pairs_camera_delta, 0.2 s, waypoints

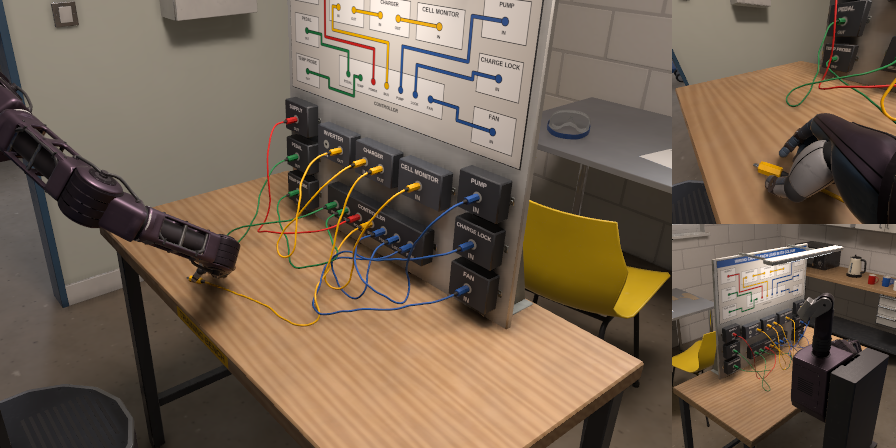R -300 111 1432, -60 58 55, 38 -40 83, 15, tips 13 20 104, 13 59 105, 6 37 62, -9 34 55, -18 33 50. Base. Camera 1568, 0 -89 -45

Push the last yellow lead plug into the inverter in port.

position x=-6 y=+11 z=+9 rotation rx=+0.6 ry=+0.1 rz=-0.1 grip=+1 thumb thumb_x=+0 thumb_y=-1 thumb_z=+1 index index_x=+0 index_y=+0 index_z=+0 middle middle_x=+0 middle_y=+0 middle_z=-1 ring ring_x=+0 ring_y=+0 ring_z=+0 little little_x=+1 little_y=+0 little_z=-1 | base forward=+0 left=+0 turn_left=+0.0
